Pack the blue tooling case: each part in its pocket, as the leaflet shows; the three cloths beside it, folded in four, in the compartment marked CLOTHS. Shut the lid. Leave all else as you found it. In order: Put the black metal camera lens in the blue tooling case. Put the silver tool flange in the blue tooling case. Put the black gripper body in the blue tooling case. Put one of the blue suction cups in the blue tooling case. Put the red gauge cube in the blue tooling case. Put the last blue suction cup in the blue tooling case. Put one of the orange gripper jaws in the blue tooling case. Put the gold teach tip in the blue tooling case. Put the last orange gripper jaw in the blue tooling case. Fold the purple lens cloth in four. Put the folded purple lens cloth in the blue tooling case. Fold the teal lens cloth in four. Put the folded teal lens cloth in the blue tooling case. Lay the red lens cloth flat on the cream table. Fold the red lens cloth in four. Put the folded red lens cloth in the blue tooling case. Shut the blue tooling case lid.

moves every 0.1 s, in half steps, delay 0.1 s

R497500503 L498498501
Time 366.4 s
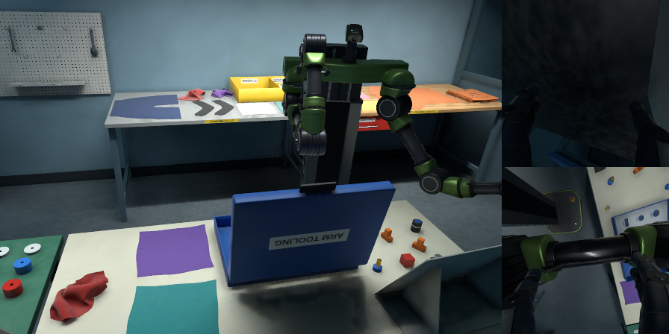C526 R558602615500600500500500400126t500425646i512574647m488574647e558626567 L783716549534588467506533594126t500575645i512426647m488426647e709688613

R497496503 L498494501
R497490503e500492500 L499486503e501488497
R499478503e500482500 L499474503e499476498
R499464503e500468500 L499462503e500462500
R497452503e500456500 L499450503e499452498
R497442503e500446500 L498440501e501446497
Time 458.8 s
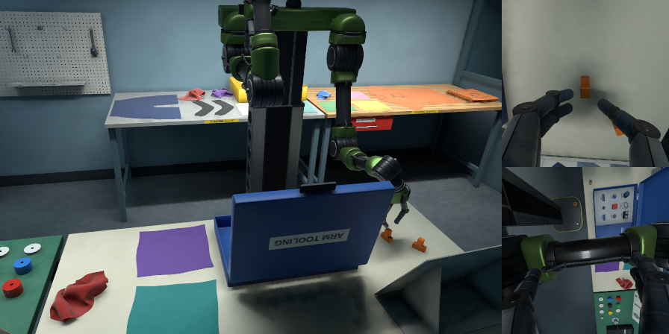C526 R502548579500600500521500402126t500425646i512574647m488574647e512571532 L636693538500600500596500528035t500526645i512475646m488475646e604654617

L499502503500496500500
L499508503500492500500
L499516503500486500500
L499526503500482500500
L499536503500482500500
L499542503500486500500
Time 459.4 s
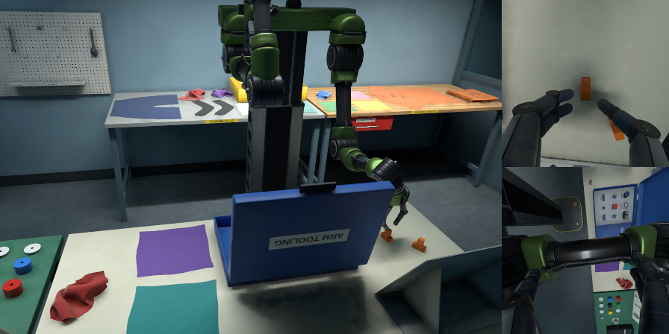C526 R501548579500600500521500402126t500425646i512574647m488574647e512571532 L635696538500600500594500534035t500526645i512475646m488475646e604654617

L499540503
L498532501
L499520503
hold
hold
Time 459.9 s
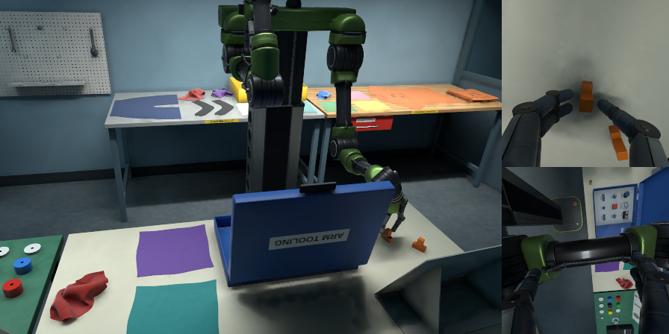C526 R502548579500600500521500402126t500425646i512574647m488574647e512571532 L635704538500600500592500540035t500526645i512475646m488475646e604654616

hold
Lt500496500i500504500m500504500
Lt500495500
Li500504500m500504500
Lt500495500i500504500m500504500
Lt500495500i500504500m500504500
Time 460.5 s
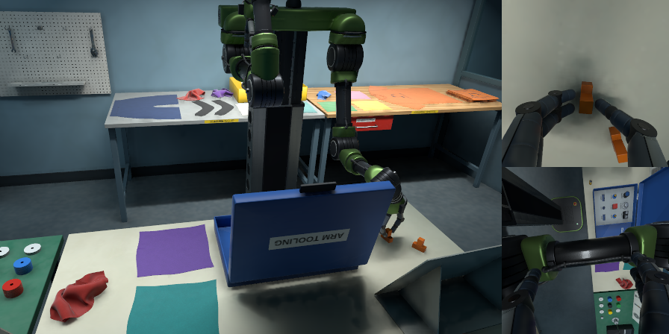C526 R502548579500600500521500402126t500425646i512574647m488574647e512571532 L635704539500600500592500540027t500522645i512478646m488478646e604654617

Lt500495500i500504500m500504500
Lt500495500i500504500m500504500
Lt500495500i500504500m500504500
Lt500498500i500505500m500505500
Lt500498499i500501499m500501499
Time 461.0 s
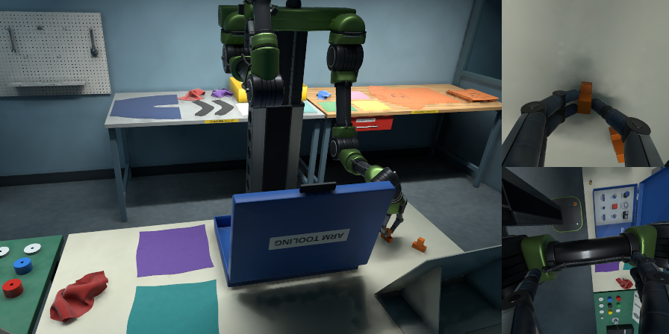C526 R502548579500600500521500402126t500425646i512574647m488574647e512571532 L635704539500600500592500540016t500516646i512483647m488483647e604654617

Lt500493497i500504498m500504498
Lt500487495i500507497m500507497
Lt500487495i500509497m500509497
Li500510497m500510497
hold
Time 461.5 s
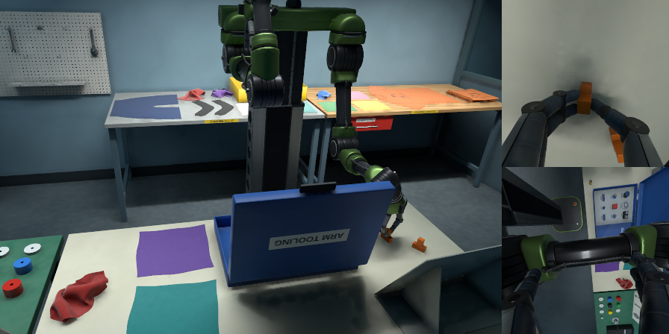C526 R502548579500600500521500402126t500425646i512574647m488574647e512571532 L635704539500600500592500540013t500514645i512484646m488484646e604654617

hold
L498488501
L498476501
L496458502500508500500
L495448504500518500500
L492440506500530500500
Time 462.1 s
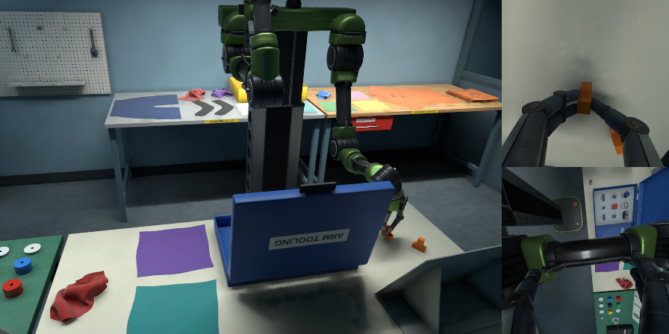C526 R502548579500600500521500402126t500425646i512574647m488574647e512571532 L635700538500600500592500538013t500514645i512484646m488484646e604654617

L488440508500538500500
L484444509500542500500
L480450509500544500500
L469460509500544500500
L461468511500546500500
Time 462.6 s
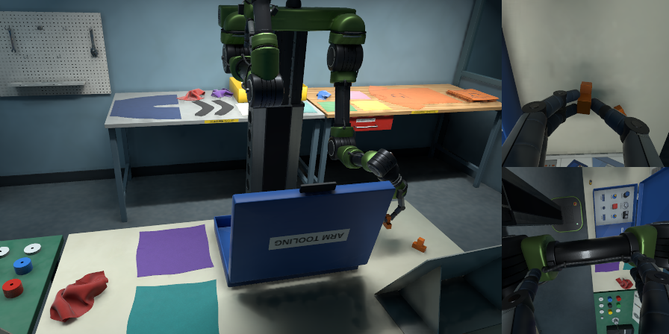C526 R501547579500600500521500402126t500425646i512574647m488574647e512571532 L632688540500600500599500511013t500514645i512484646m488484646e603655620

L450478511500546500500
L443486515501546502500
L437492515501544502500
L434496514501544502500
L431498513499544503500
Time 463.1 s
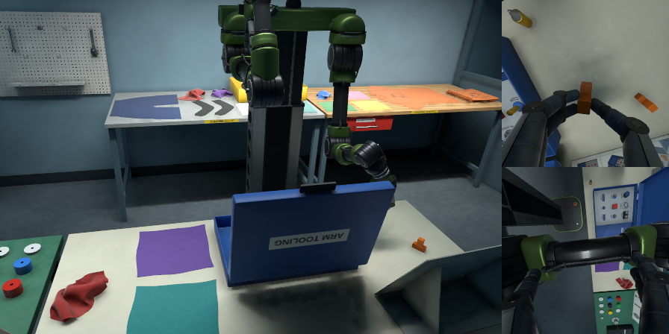C526 R501548579500600500521500402126t500425646i512574647m488574647e512571532 L621685542499600501597501477013t500514645i512484646m488484646e600657627

L432500515501544502500
L431500513502544504500
L432500515501544502500
L431500513500546504500
L432498515499546503500
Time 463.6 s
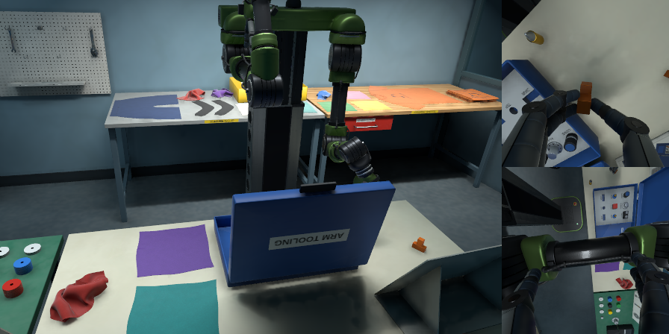C526 R501548579500600500521500402126t500425646i512574647m488574647e512572532 L606685545499600502585502447013t500514645i512484646m488484646e598658633

L430498516502544504500
L430498514501544502500
L432500515501544502500
L431500513499544503500
L432498515500544504500
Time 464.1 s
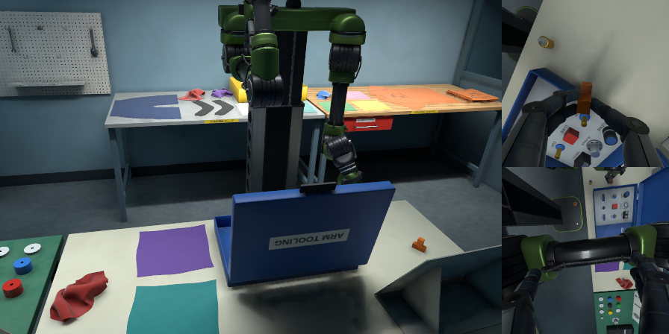C526 R501548579500600500521500402126t500425646i512574647m488574647e512572532 L592685547499600503563503422013t500514645i512484646m488484646e597658639

L432500515502544504500
L432502515502546504500
L433506512501544502500
L438520512501540502500
L448536510501534502500
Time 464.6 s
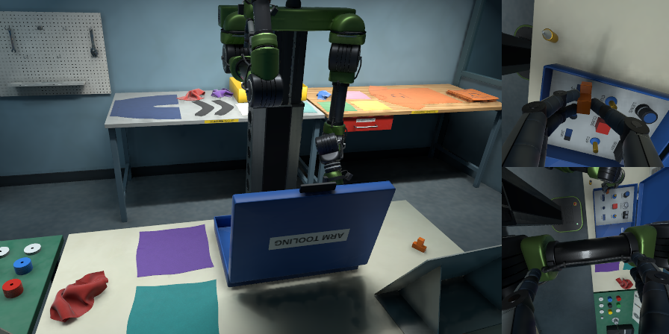C526 R501548579500600500521500402126t500425646i512574647m488574647e512572532 L577686550498600505534505406013t500514645i512484646m488484646e597658641

L465548509501524502500
L481554506
L492548506499506503500
L497540503
L499524503
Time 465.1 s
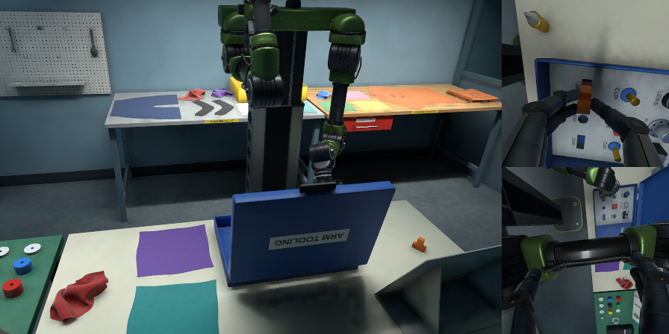C526 R501548579500600500521500402126t500425646i512574647m488574647e512572532 L571696551498600505521506402013t500514645i512484646m488484646e598659644

hold
L501502502
hold
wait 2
L501500502502500499500
L501502502
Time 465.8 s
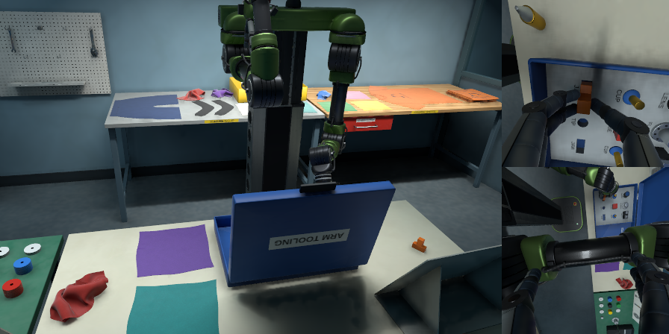C526 R501548579500600500521500402126t500425646i512574647m488574647e512572532 L571698551498600505521505402013t500514645i512484646m488484646e598659645

L500504500
L500506500502500499500
L500508500
L501510502
L501512502
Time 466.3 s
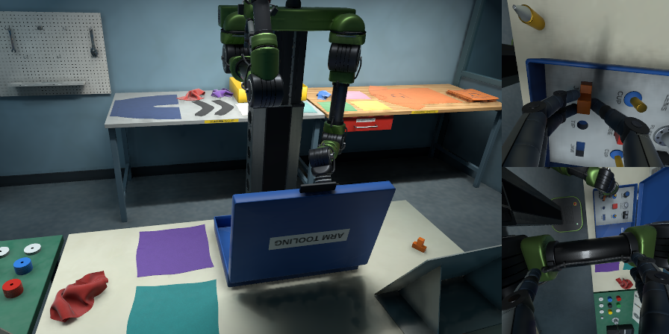C526 R501548579500600500521500402126t500425646i512574647m488574647e512572532 L571699551498600507521507402013t500514645i512484646m488484646e598659644

L501514502
L501514502
L501512502
hold
hold
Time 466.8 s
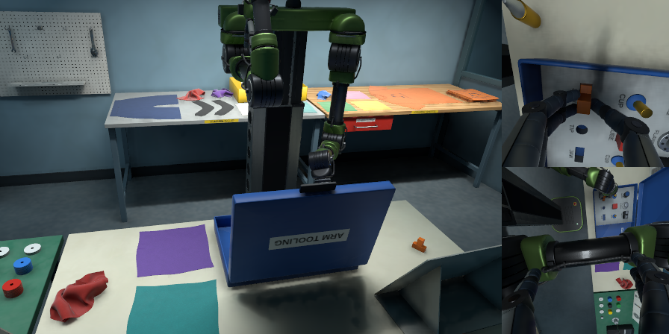C526 R501548579500600500521500402126t500425646i512574647m488574647e512572532 L571702551498600507521507402013t500514645i512484646m488484646e598659645

hold
L499500503
Lt500490496i500511496m500510496
Lt500495498i500505498m500505498
Lt500499500i500500501m500500501
Lt500501500i500498500m500498500
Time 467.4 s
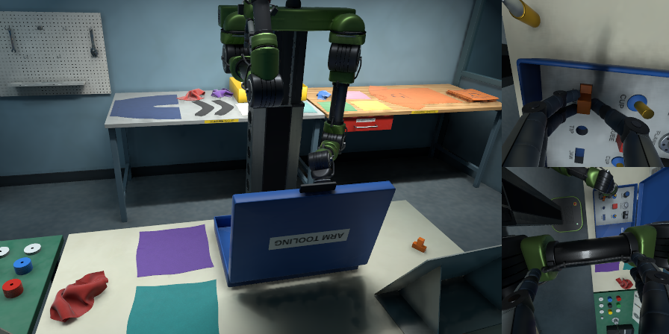C526 R501548579500600500521500402126t500425646i512574647m488574647e512572532 L571703551498600507521507402013t500514645i512484646m488484646e598659645

Lt500502500i500497500m500497500
Lt500504499i500496499m500496499
Lt500509500i500493500m500493500
Lt500511500i500492500m500492500
hold
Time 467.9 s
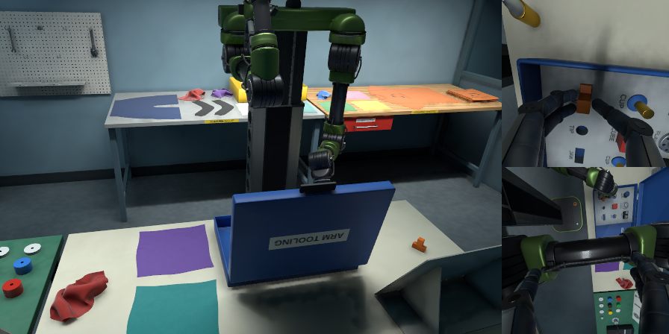C526 R501548579500600500521500402126t500425646i512574647m488574647e512572532 L571703551498600507521507402024t500520645i512479646m488479646e598659645

hold
hold
hold
hold
L501488502
L501474502
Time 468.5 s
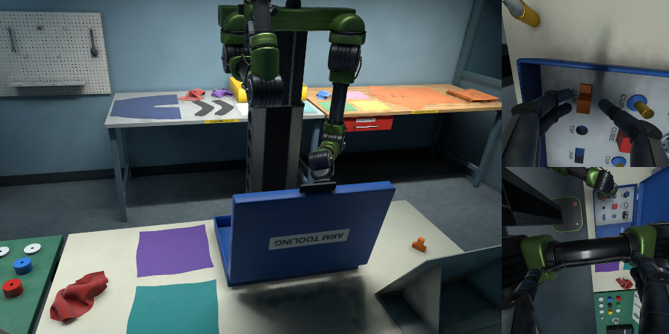C526 R501548579500600500521500402126t500425646i512574647m488574647e512572532 L571702551498600507521507402038t500528645i512473647m488473647e598659645

L501450502
L503434507499498498500
L519432527497490499500
L536440552497478497500
L555462578495468498500
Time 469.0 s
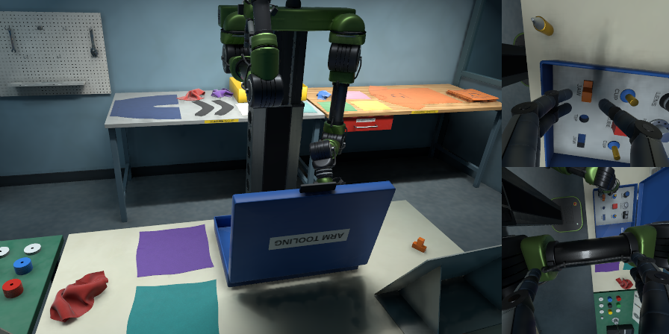C526 R501548579500600500521500402126t500425646i512574647m488574647e512572532 L573692553499600506524506403038t500528645i512473647m488473647e598659644

L567480595495460498500
L572496603494456496500
L573504599494456496500
L564516583497460497500
L551526565499464498500
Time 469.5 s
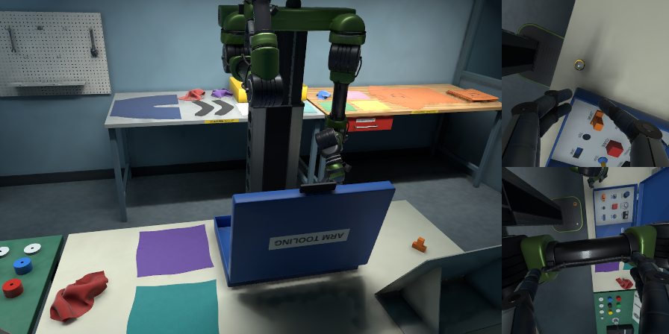C526 R502547579500600500521500402126t500425646i512574647m488574647e512572532 L587689572499600500551501414038t500528645i512473647m488473647e605657663

L536530541499472498500
L522526525499480498500
L510518513
hold
L502502504
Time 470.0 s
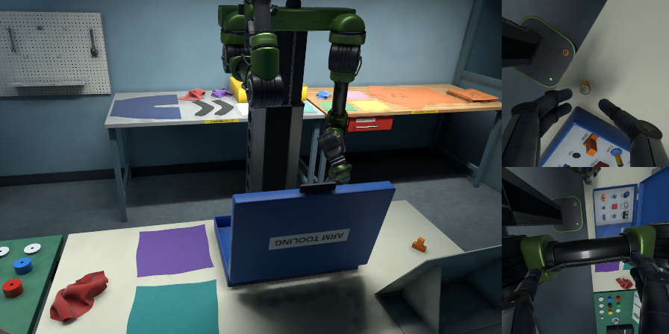C526 R501548579500600500520500402126t500425646i512574647m488574647e512572532 L593694579500600500565500424038t500528645i512473647m488473647e608654674

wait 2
L499506503
L501516502
L502532504
L502542504
L502548504
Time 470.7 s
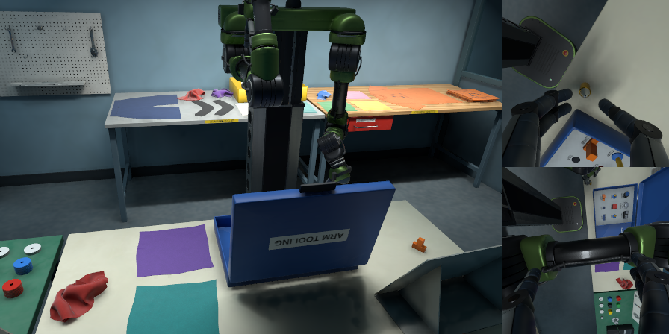C526 R501548579500600500521500402126t500425646i512574647m488574647e512572532 L593696580500600500565500424038t500528645i512473647m488473647e608654675

L502544504
L499538503
L499528503
L499518503
hold
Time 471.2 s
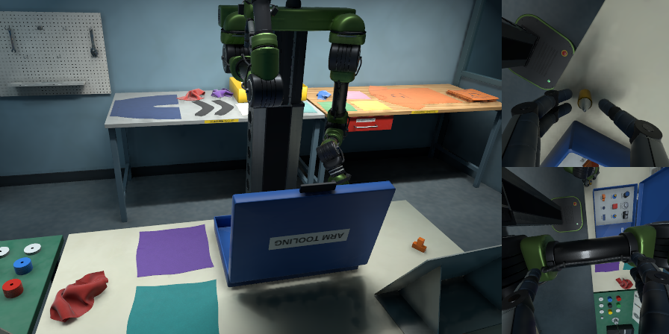C526 R502547579500600500521500402126t500425646i512574647m488574647e512572532 L594705580500600500565500424038t500528645i512473647m488473647e608653676

hold
hold
Lt500497500i500504500m500504500
Lt500496500i500505500m500505500
Lt500496500i500505500m500505500
Lt500496500i500505500m500505500
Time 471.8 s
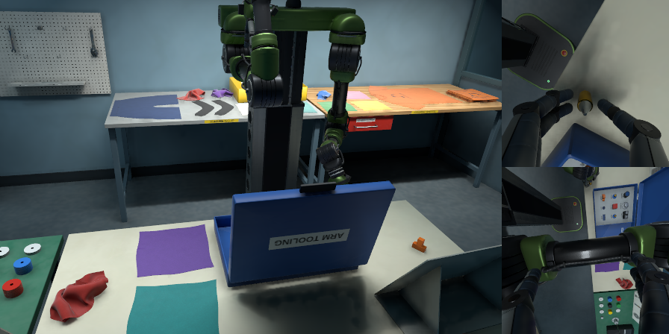C526 R502548579500600500521500402126t500425646i512574647m488574647e512572532 L594706580500600500565500424033t500526645i512476647m488476647e608653676

Lt500496500i500505500m500505500
Lt500496500i500505500m500505500
Lt500496500i500505500m500505500
Lt500496500i500505500m500505500
Lt500496500i500505500m500505500
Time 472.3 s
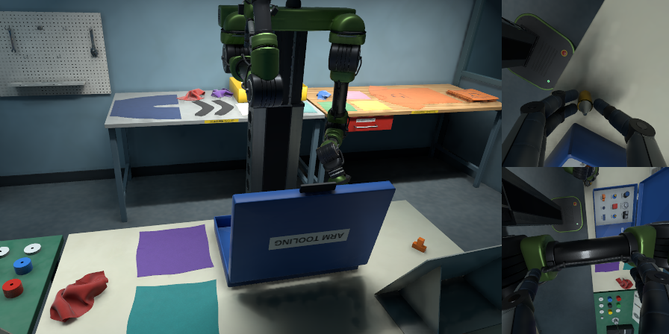C526 R502548579500600500521500402126t500425646i512574647m488574647e512572532 L594706580500600500565500424020t500520645i512483647m488483647e608653676

Lt500501500i500505500m500505500
Li500505500m500500499
Lt500497499i500502499m500502499
Lt500490497i500504498m500505498
Lt500488496i500504497m500507498
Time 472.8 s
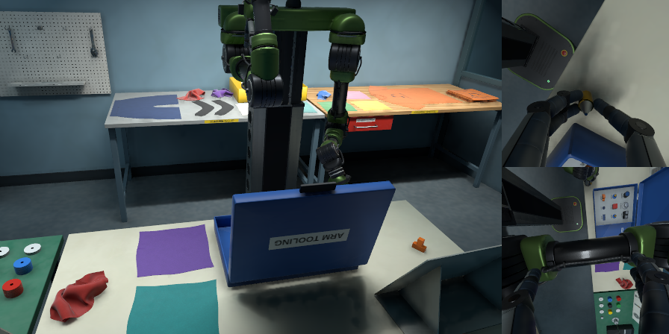C526 R501548579500600500521500402126t500425646i512574647m488574647e512572532 L594706580500600500565500424016t500520645i512488647m488486646e608653676

Lt500491497i500505498
Li500506498
hold
hold
L498486501
L498472501
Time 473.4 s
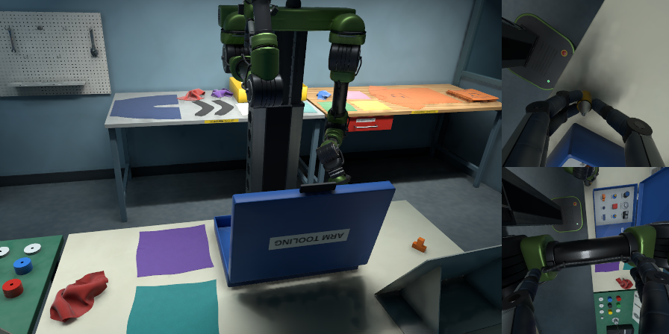C526 R501548579500600500521500402126t500425646i512574647m488574647e512572532 L594706580500600500565500424013t500516645i512488646m488486647e608653676

L500448500
L498432501
L495416498m500509497
L484414489500502500500t500491497i500507497
L459430468500506500500t500489496i500508496m500510496
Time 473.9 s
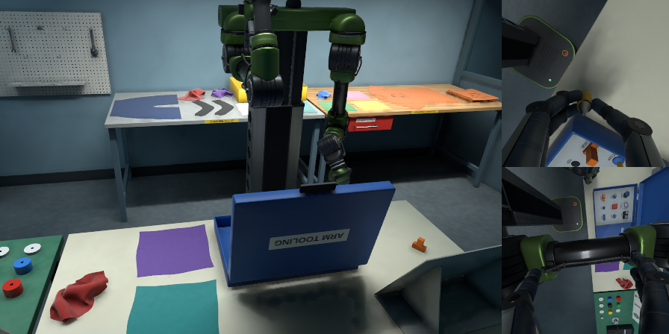C526 R502547579500600500521500402126t500425646i512574647m488574647e512572532 L593696580500600500565500424013t500516645i512488646m488486647e608654675

L432454447501508502500i500509496m500511496
L409476429501510502500i500508497
L399490420501512502500
L395496418501514502500
L395498418501514502500
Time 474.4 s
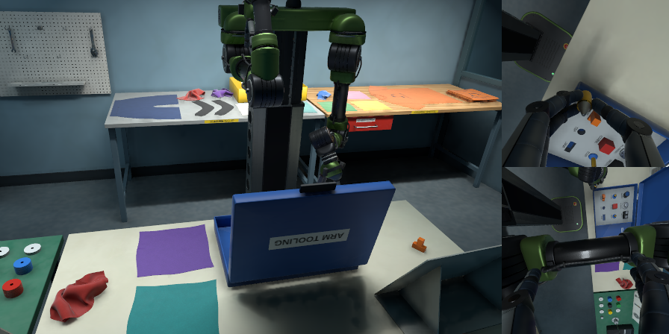C526 R502548579500600500521500402126t500425646i512574647m488574647e512572532 L580687568499600500560500420012t500516645i512488646m488486647e604658657

L395498418501514502500
L399502420499512503500
L416520435499510503500
L439540453499508503500
L466552473
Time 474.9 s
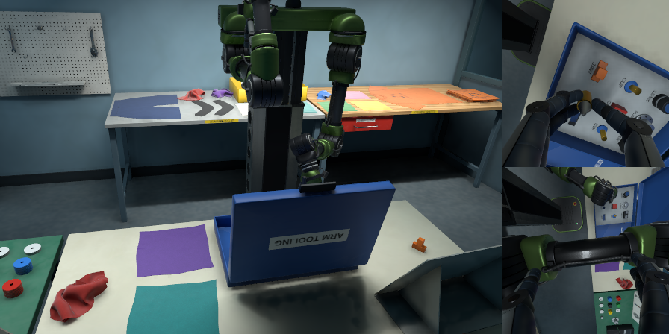C526 R501548579500600500521500402126t500425646i512574647m488574647e512572532 L558688551499600501552501415012t500516645i512488646m488486647e593658636

L484556489
L496550500
L501542502
L501526502
hold
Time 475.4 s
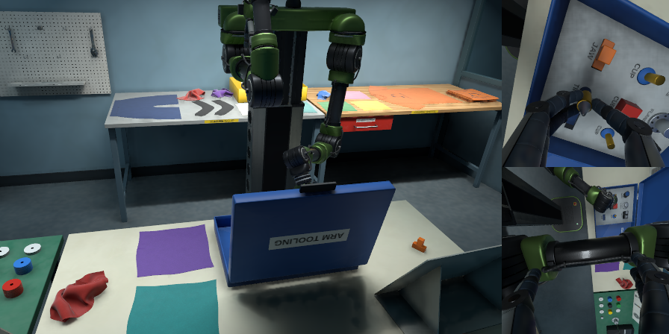C526 R501548579500600500521500402126t500425646i512574647m488574647e512571532 L554699547498600501551502414012t500516645i512488646m488486647e591658634

hold
hold
hold
L502498504499500503500
L502500504500500504500
L502502504500500504500
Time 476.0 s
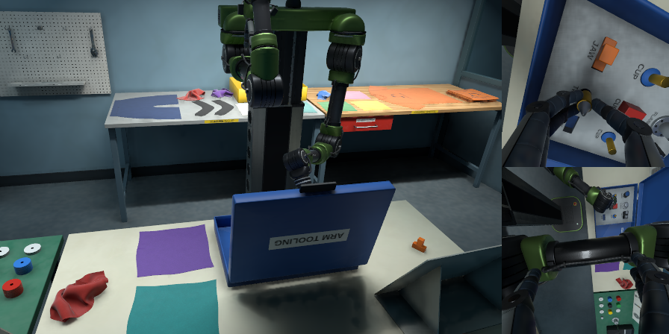C526 R501548579500600500521500402126t500425646i512574647m488574647e512572532 L553700547498600500551502414012t500516645i512488646m488486647e591658635

L502506504
L503508501
L501510502
L501512502
L501512502
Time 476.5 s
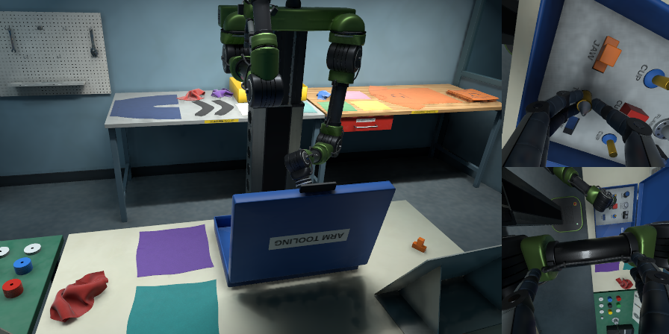C526 R501548579500600500521500402126t500425646i512574647m488574647e512572532 L554702547496600500551503414012t500516645i512488646m488486647e592658636

L501512502
L501510502
hold
L501502502
L501500502
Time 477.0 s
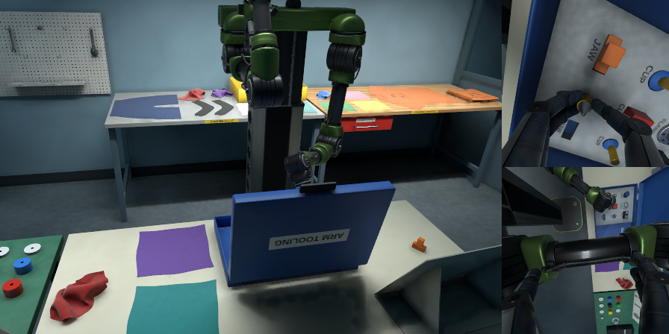C526 R501548579500600500521500402126t500425646i512574647m488574647e512572532 L554705548496600501551503414012t500516645i512488646m488486647e592658636

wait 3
Lt500492497i500506498m500509497
Lt500497499i500502499m500503499
Lt500501500i500499500m500499500
Lt500502500i500498500m500498500
Lt500503500i500497500m500497500
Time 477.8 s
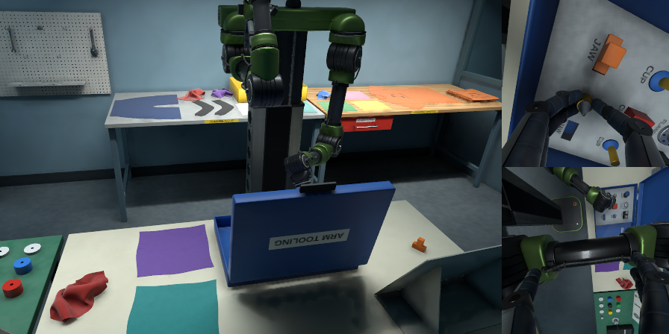C526 R501548579500600500521500402126t500425646i512574647m488574647e512572532 L554705548496600500551503414015t500518645i512487646m488485647e592658636

Lt500504500i500496500m500496500
Lt500509500i500488500m500490500
Lt500506500
hold
hold
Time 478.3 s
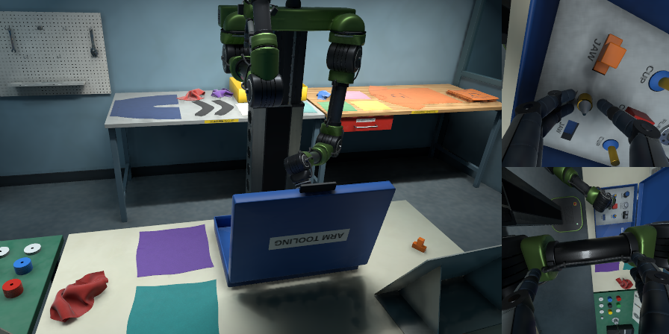C526 R501548579500600500521500402126t500425646i512574647m488574647e512572532 L554705548496600500551503414033t500526645i512476646m488475647e592658636

hold
Lt500501500
Lt500501501
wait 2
L501488502
L501474502
L501452502
L503436501
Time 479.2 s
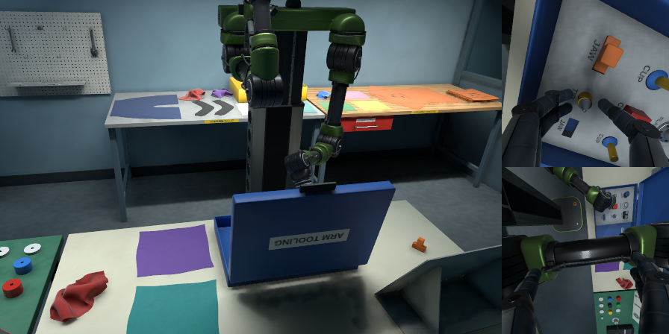C526 R501548579500600500521500402126t500425646i512574647m488574647e512572532 L554702547496600500551503414036t500527646i512474646m488474647e592658636

L515426500500494500500
L533426496500486500500
L560444488500474500500
L584466482502466499500
L602486478502458499500
